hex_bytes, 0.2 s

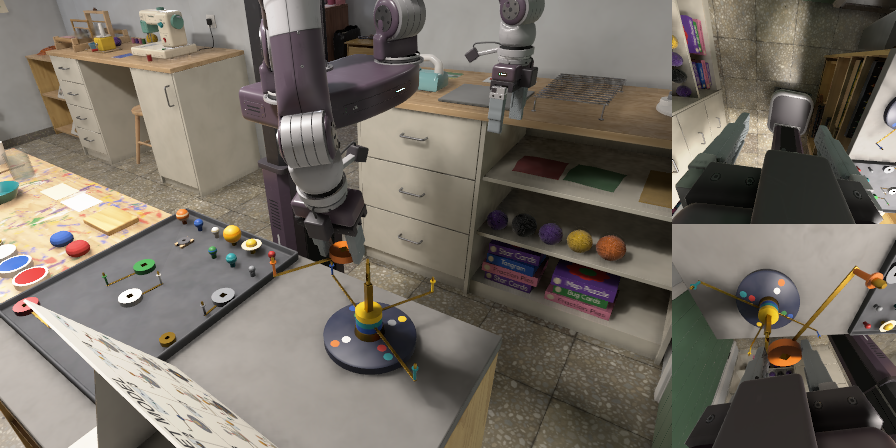R -14 411 605, 14 95 29, -90 0 44, 47. L 352 338 969, 0 100 0, -67 0 -74, 94. Base. Camera 621, -3 51 86, 100 6 0

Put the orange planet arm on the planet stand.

7D579481F8008008009AA800800800800800800000800800800
